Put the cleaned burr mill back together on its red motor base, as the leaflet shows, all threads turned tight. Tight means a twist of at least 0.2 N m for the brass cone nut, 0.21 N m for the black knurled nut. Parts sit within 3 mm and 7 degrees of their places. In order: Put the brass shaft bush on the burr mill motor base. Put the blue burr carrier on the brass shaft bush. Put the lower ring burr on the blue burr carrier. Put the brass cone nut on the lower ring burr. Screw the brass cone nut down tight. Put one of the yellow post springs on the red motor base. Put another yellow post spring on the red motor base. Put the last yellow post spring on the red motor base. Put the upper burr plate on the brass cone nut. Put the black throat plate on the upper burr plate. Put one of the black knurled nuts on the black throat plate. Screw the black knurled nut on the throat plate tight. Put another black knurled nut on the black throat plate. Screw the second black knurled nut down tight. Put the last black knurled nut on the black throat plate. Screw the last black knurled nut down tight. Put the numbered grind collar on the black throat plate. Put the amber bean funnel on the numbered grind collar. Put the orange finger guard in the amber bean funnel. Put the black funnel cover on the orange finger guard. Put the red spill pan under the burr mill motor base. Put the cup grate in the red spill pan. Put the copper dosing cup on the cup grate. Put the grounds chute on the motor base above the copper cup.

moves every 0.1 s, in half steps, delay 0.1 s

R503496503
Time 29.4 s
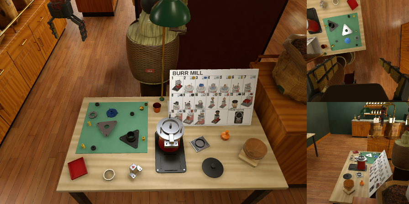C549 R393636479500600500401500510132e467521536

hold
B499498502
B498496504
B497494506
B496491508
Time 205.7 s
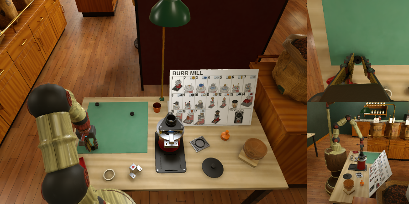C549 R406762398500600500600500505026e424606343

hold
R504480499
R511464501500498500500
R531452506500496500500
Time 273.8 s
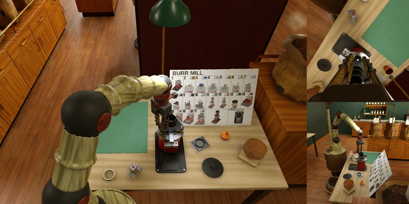C549 R504710399500600500433500574029e458591320

hold
hold
hold
R499498498501508502490
R499498498501522502500
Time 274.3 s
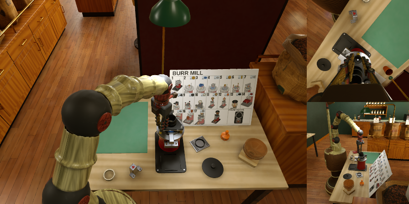C549 R504710399500600500433500574026e458591321

R499498498500548500500
R497498497499574498500
R497498497500594500500
R497498497500602500500
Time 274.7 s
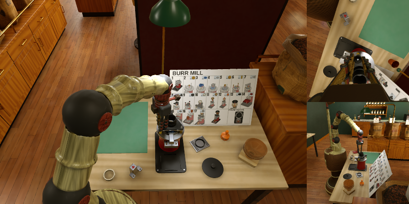C549 R504710399499600500453500588026e458591321

R497498497499604498500
R497498497499604498500
R497498497500606500500
R497498497500606500500
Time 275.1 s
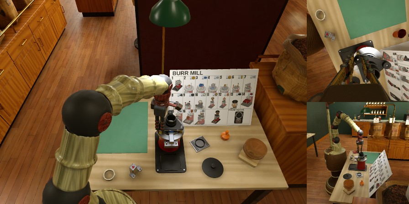C549 R504710399500600500525500597025e458591321

R497498497500604500500
R497498497500604500500
R497498497498604501500
R497498497498604501500
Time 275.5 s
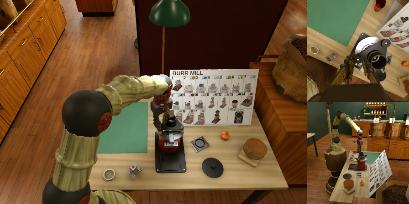C549 R504710399500600500590500543025e458591321

R497498497500606500500
R497498497500606500500
R497498497500604500500
R497498497500604500500
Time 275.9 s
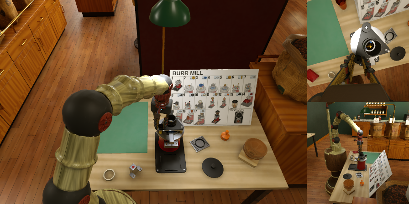C549 R504711399499600500595501468025e458591321

R497498497500606500500
R496498495500604500500
R495498497500598500500
R496498498500588500510
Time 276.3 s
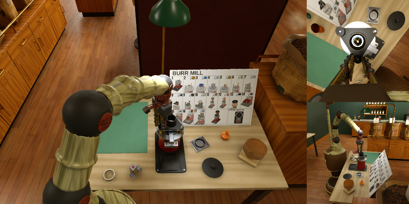C549 R504711399499600500554501416025e458591321

R496498498500562500507
R496498498498534501500
R496498498498506501500
R496498498500482500500
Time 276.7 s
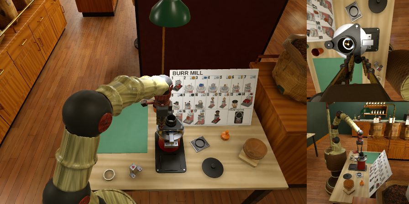C549 R504711399499600500501500400025e458591321

R499496496500452500500
R501496494500424500500
R502496496501406502500
R500498497501398502500
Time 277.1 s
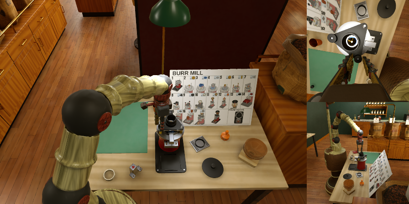C549 R504711399499600500532500405032e458591321

R500496497500396500500
R499496498502396499500
R499496498503396500500
R499498496501396502500
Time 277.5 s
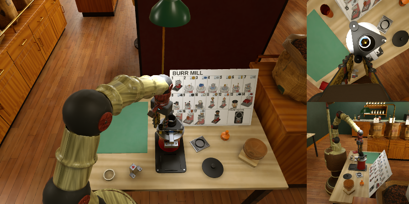C549 R504711400499600500588501453032e458591321

R500496497500396500500
R499496498500396500500
R499496498500396500500
R499498496500396500500
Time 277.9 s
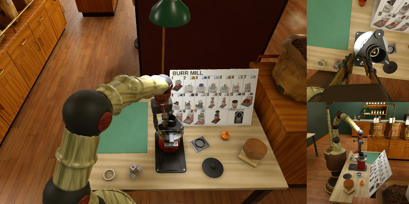C549 R504711400499600500596501527033e458591321

R499496496503394500500
R497496497501394502500
R500496497501396502500
R499498498500396500500
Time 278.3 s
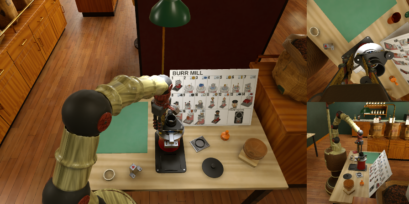C549 R504711399499600500549501587033e458591321

R500498497502396499500
R499496498503396500500
R500496497501402502500
R500496497500412500486
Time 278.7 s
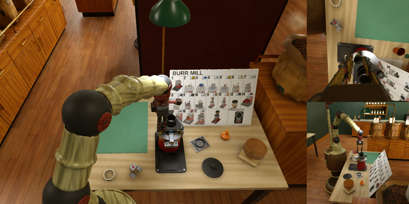C549 R504711399500600500475500597033e458591321

R500498497500438500500
R497496497500468500500
R497496497500496500500
R497496497500516500500
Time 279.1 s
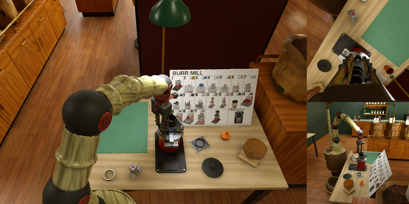C549 R504711399500600500435500576032e458591321

R499496498500548500500
R499496498500576500500
R499496498502594499500
R499496498500600500490
